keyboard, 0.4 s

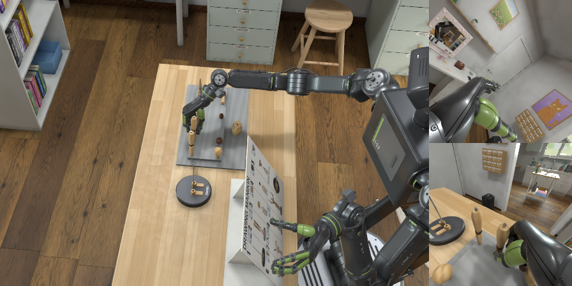R -37 1522 1233, 4 87 -49, -98 -5 -17, 5, tips 15 33 125, 15 62 126, 6 43 74, -10 40 66, -21 39 59. L 176 1113 566, -100 -2 2, 2 9 100, 96, tips 15 12 123, 21 -106 124, 4 -106 125, -13 -107 122, -28 -104 102. Base. Camera 1599, 2 79 61, 100 -3 0

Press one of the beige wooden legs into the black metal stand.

R> x4 thumb 1 5 -2 index 1 -5 -2 middle 0 0 -3 ring 0 0 -3 little 0 0 -3
